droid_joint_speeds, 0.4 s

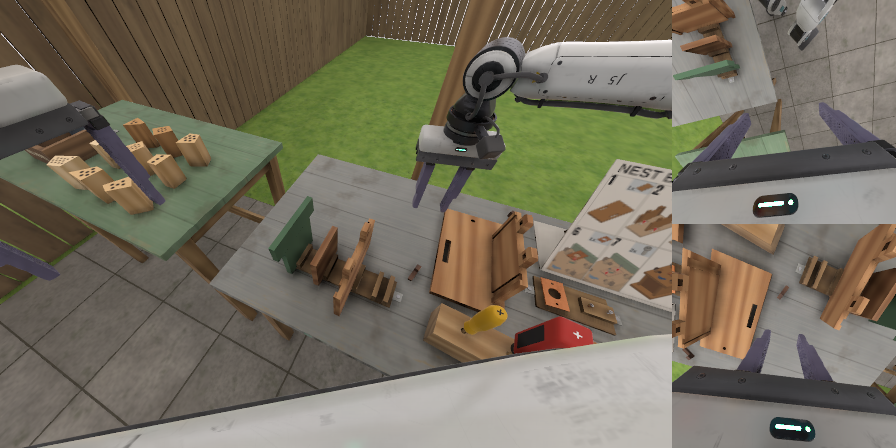R joints 112 53 -114 103 -78 82 -113, 459 -275 197, 0 0 -100, 35 94 0, 50. L joints 145 55 -125 116 -59 90 -78, 370 265 328, 0 0 -100, -78 62 0, 128. Torso joints 382. Base. Head -9 52. Camera 145 -11 565, 61 -9 -78, -15 -99 0

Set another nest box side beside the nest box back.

[0.00, -0.03, 0.01, 0.04, 0.00, -0.01, 0.08, 0.61, 0.00, 0.00, 0.00, 0.00, 0.00, 0.00, 0.00, 0.00, 0.000, 0.000, 0.000, -0.003, 0.00, 0.00]
